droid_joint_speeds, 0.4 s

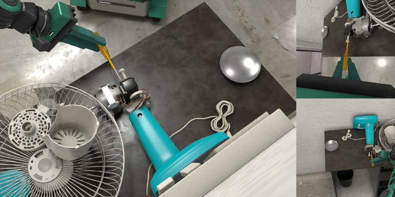R joints 18 61 42 61 -18 73 -4, 974 151 89, -21 64 -74, 41 -63 -66, 17. Camera 1404 372 901, -34 -6 -94, -17 98 0

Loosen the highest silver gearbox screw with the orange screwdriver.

[0.27, 0.91, 1.09, -0.39, 0.30, 0.46, 0.25, 1.00]
